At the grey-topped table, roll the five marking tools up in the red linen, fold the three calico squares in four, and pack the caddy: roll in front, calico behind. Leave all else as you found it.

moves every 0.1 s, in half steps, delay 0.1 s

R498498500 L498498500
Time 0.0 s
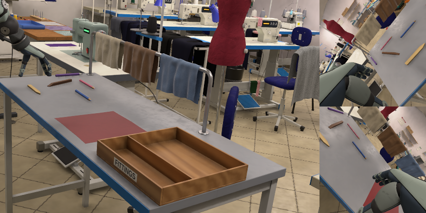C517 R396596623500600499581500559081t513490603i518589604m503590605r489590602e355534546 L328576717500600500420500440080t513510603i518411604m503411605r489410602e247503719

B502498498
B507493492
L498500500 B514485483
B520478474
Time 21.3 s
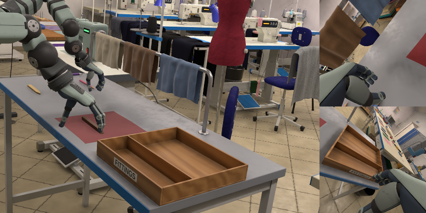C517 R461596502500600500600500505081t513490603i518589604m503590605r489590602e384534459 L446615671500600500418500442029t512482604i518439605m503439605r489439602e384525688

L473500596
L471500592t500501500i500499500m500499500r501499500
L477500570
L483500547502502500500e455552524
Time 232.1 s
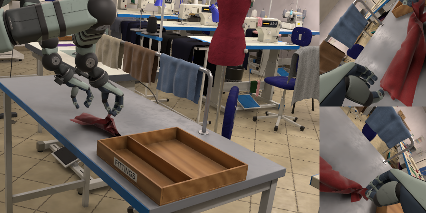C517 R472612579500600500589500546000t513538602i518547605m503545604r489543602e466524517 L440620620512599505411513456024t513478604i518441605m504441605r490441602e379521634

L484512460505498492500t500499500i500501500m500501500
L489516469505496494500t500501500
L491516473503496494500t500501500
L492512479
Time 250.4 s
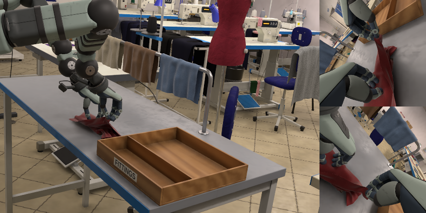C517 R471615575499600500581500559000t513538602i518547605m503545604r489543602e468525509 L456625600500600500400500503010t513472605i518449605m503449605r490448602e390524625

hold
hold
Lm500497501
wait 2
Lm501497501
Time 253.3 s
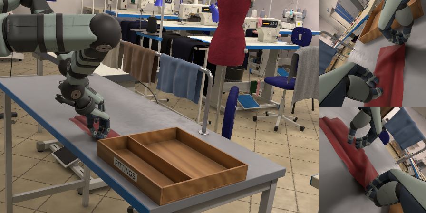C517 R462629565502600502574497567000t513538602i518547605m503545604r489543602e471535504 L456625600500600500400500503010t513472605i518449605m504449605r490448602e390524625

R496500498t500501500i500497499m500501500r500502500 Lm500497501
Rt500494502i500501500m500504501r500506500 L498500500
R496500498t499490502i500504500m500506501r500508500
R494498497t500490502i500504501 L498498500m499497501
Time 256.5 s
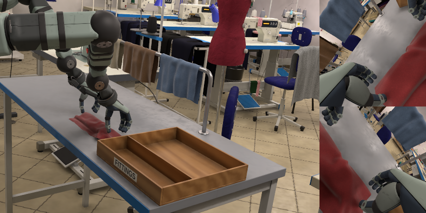C517 R476628579497600497576505565037t512515604i518564605m503565605r489564602e469534511 L449625623497600498415496447038t512486605i518436605m503436605r490435602e387524628

R500512500 L500514500
R498510500500500502500 L500510500
hold
hold
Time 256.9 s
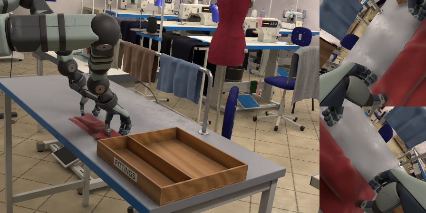C517 R476630579495600496576506564037t512515604i518564605m503565605r489564602e469535512 L449628623496600498415495447038t512486605i518436605m503436605r490435602e388526628

Lt501500500
hold
hold
R498500498 L498500498
R498502498 L498502498
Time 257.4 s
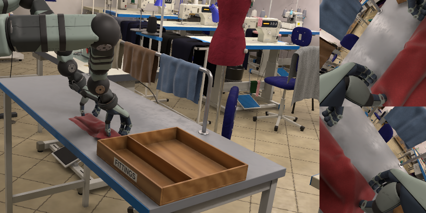C517 R476630579495600496576506564037t512515604i518564605m503565605r489564602e469535511 L449628623496600498415496447038t513486605i518436605m503436605r490435602e388526628

R498504500 L498504498
R498504500 L498506500
R498504500 L498506500
R498504500 L496504500
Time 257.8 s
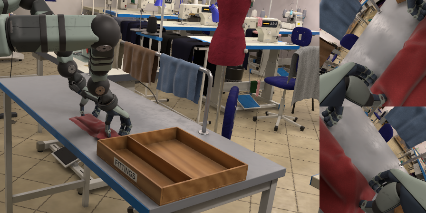C517 R477631579495600496576506564037t512515604i518564605m503565605r489564602e469536512 L449629623496600498415496447038t513486605i518436605m503436605r490435602e389527628

R498506498 L496504500
L498506500
Lm501500500
Lt500499500i500499500
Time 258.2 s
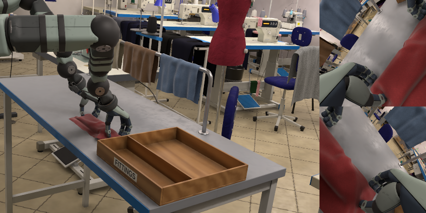C517 R477631579496600497576505564037t512515604i518564605m503564605r489564602e469536512 L449629623497600498415496447037t513486605i518436605m503436605r490435602e389527628

Lm501499500
Rm500500501
hold
Ri500502501 Li500498501m500498501
Rm500501501
hold
R496506498
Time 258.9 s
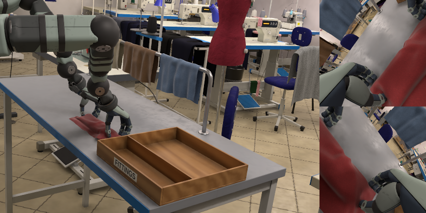C517 R477631579496600497576505564037t512515604i518564606m503564606r489564602e469536512 L449629623497600498415497447037t513486605i518436606m504435605r490435602e389527628

Li500498500m499499500
Lt500501500i500497500
Ri500503500
hold
Rm501501500
hold
L496506500
Rm500501500 Li501496500
hold
Lt500499500
hold
Lm500499501
hold
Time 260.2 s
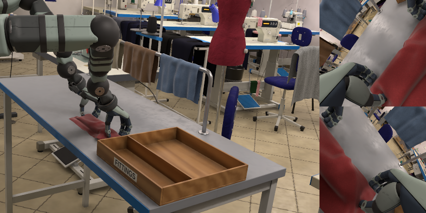C517 R477631579496600497576505564038t512515604i517565605m503565605r489564602e469536512 L449629623497600499415497447038t512486605i518435606m503435605r490435602e389527628

Ri500502500m499501500 Li500498501
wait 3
Li499499500
hold
hold
L496506500
hold
Rm500500501 Li499500500m501499500
hold
Ri500501500
hold
Lt500501500
Rm501500500
Rm501500501 Li500501500
Ri500501501
Lm499500500
Li501501500
Ri500501500m500501500
Lm500500501
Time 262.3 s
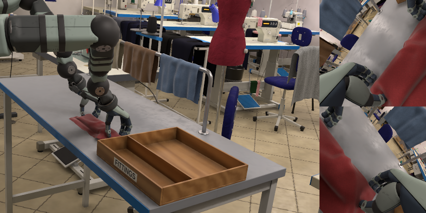C517 R477631579496600497576505564037t512515604i517565606m504564605r489564602e469536512 L449629623497600498415497447038t512486605i518435605m503435605r490435602e389527628

hold
hold
Li500501500
hold
Ri501500500
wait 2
Rm499501500 Li499501500
hold
R496506498502500496500m499502500 L494506497500500498500
R494506497505500492500 L494506497505500492500
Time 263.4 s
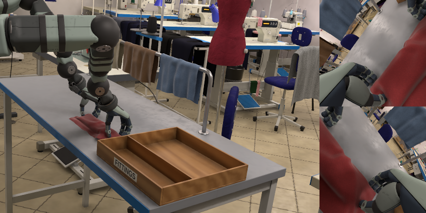C517 R477631579497600498576503564037t512515604i518564605m503564605r489564602e469536511 L449629623498600499415498447038t512486605i517436605m503436605r490435602e389527628

R494506497505500494500 L494506497
Lt500499500i500499500m500499500
Ri499500500m500499500 L496508500
R498506498t501499501 L496508500500500500500
L496506500
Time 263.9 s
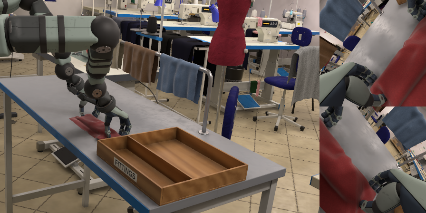C517 R476631579500600500577500564038t512515604i518565605m503565605r489564602e470537511 L449629622501600501415501447038t512486604i517436605m503435606r490435602e389527628

Lt501500500
Rt502498500 Lm500501500
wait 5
Lt501500501
hold
Rt502498501
hold
hold
hold
R496508498
hold
hold
